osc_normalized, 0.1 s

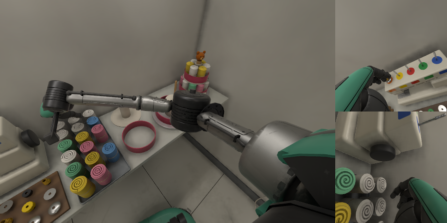R 585 164 124, 48 -21 -85, 39 92 -1, 36, tips 15 12 125, 15 82 125, 6 43 74, -10 40 66, -21 39 59. L 352 418 340, 1 0 -100, -86 -51 -1, 96, tips 15 12 123, 21 -106 124, 4 -106 125, -13 -107 122, -28 -104 102. Base. Head -24 39. Camera 134 -35 512, 62 -32 -72, -40 -91 5

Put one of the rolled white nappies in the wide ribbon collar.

[0.004, 0.085, -0.011, -0.009, -0.021, 0.024, 0.24, 0.000, 0.000, 0.000, 0.000, 0.000, 0.000, 0.000, 0.000, 0.000, 0.000, 0.000, 0.000, 0.000, 0.000, 0.000, 0.000, 0.000, 0.000, 0.000, 0.000, 0.000, -1.00, 0.000, 0.000, 0.000, 0.000, 0.000, 0.000, 0.000, 0.000, 0.000, 0.000, 0.000, 0.000, 0.000, 0.000, 0.000, 0.000, 0.000, 0.000, 0.000, 0.000]
